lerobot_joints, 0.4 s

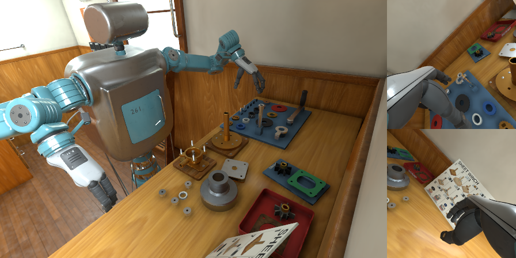R joints 129 87 -107 130 -106 73 -135, 437 -360 1043, 0 0 -100, 100 -1 0, 33, tips 15 23 125, 24 71 125, 7 71 125. L joints 38 67 -3 129 66 -97 37, 441 356 1049, 0 0 -100, -100 0 0, 96, tips 15 12 123, 21 -106 124, 4 -106 125. Torso joints 276. Base. Camera 810 -439 1397, -57 63 -54, 78 62 -9
{"right_j1.pos": 128.6, "right_j2.pos": 87.5, "right_j3.pos": -106.5, "right_j4.pos": 129.9, "right_j5.pos": -106.0, "right_j6.pos": 72.6, "right_j7.pos": -134.7, "right_grip.pos": 35, "right_thumb_x.pos": 14.8, "right_thumb_y.pos": 22.8, "right_thumb_z.pos": 124.5, "right_index_x.pos": 23.7, "right_index_y.pos": 71.0, "right_index_z.pos": 125.1, "right_middle_x.pos": 6.8, "right_middle_y.pos": 70.9, "right_middle_z.pos": 125.2, "left_j1.pos": 38.3, "left_j2.pos": 66.8, "left_j3.pos": -2.7, "left_j4.pos": 129.3, "left_j5.pos": 65.5, "left_j6.pos": -96.6, "left_j7.pos": 36.8, "left_grip.pos": 100, "left_thumb_x.pos": 15.1, "left_thumb_y.pos": 12.0, "left_thumb_z.pos": 123.1, "left_index_x.pos": 21.2, "left_index_y.pos": -105.7, "left_index_z.pos": 124.2, "left_middle_x.pos": 4.1, "left_middle_y.pos": -106.2, "left_middle_z.pos": 125.3, "t1.pos": 276.4, "forward.pos": 0.0, "left.pos": 0.0, "turn_left.pos": 0.0}

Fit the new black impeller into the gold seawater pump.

{"right_j1.pos": 128.6, "right_j2.pos": 87.5, "right_j3.pos": -106.6, "right_j4.pos": 129.7, "right_j5.pos": -105.9, "right_j6.pos": 72.5, "right_j7.pos": -135.0, "right_grip.pos": 35, "right_thumb_x.pos": 14.9, "right_thumb_y.pos": 22.8, "right_thumb_z.pos": 124.6, "right_index_x.pos": 23.7, "right_index_y.pos": 71.1, "right_index_z.pos": 125.1, "right_middle_x.pos": 6.8, "right_middle_y.pos": 71.0, "right_middle_z.pos": 125.2, "left_j1.pos": 38.6, "left_j2.pos": 66.7, "left_j3.pos": -2.9, "left_j4.pos": 129.4, "left_j5.pos": 65.4, "left_j6.pos": -96.7, "left_j7.pos": 36.9, "left_grip.pos": 100, "left_thumb_x.pos": 15.1, "left_thumb_y.pos": 12.0, "left_thumb_z.pos": 123.1, "left_index_x.pos": 21.2, "left_index_y.pos": -105.7, "left_index_z.pos": 124.2, "left_middle_x.pos": 4.1, "left_middle_y.pos": -106.2, "left_middle_z.pos": 125.3, "t1.pos": 276.4, "forward.pos": 11.2, "left.pos": 95.6, "turn_left.pos": -13.3}
